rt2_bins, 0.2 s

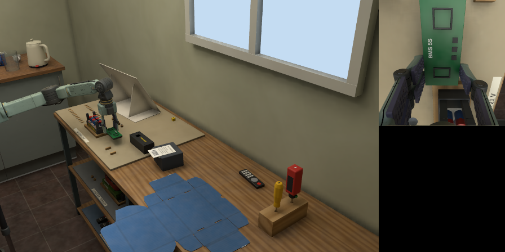R 640 -500 73, 0 0 -100, -96 29 0, 51. Base. Camera -481 -1953 980, 69 56 -45, 62 -79 -3

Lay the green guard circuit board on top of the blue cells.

0 131 144 157 128 128 128 167 128 128 128
